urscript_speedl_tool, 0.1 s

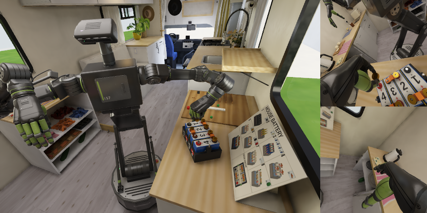R -426 342 382, -1 100 -1, 55 0 -83, 96, tips 15 -12 123, 21 106 124, 4 106 125, -13 107 122, -28 104 102. L 160 486 590, 0 100 -1, 99 0 16, 9, tips 15 -30 124, 16 -64 125, 7 -45 63, -10 -43 55, -22 -42 51. Base. Camera 726, -4 56 83, 100 7 0

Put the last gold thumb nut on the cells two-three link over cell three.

speedl(in_tool([0.000, 0.020, 0.005, 0.03, 0.00, 0.00]), a=5) # right
rq_move(0) # right
set_thumb([0.000, 0.000, 0.000]) # right
set_index([0.000, 0.000, 0.000]) # right
set_middle([0.000, 0.000, 0.000]) # right
set_ring([0.000, 0.000, 0.000]) # right
set_little([0.000, 0.000, 0.000]) # right
speedl(in_tool([-0.016, 0.007, 0.007, 0.00, 0.00, 0.00]), a=5) # left
rq_move(255) # left
set_thumb([0.000, 0.000, 0.000]) # left
set_index([0.000, 0.000, 0.000]) # left
set_middle([0.000, 0.000, 0.000]) # left
set_ring([0.000, 0.000, 0.000]) # left
set_little([0.000, 0.000, 0.000]) # left
set_base([0.003, 0.002, 0.00])
